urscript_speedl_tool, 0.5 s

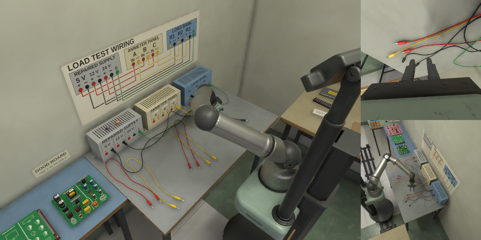R 216 963 1111, 44 87 23, -44 -1 90, 26. Base. Camera 1868, -1 67 74, 100 1 0

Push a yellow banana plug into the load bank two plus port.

speedl(in_tool([-0.070, -0.141, 0.095, 0.80, 0.00, 1.38]), a=5)
rq_move(194)
set_base([0.000, 0.000, 0.000])
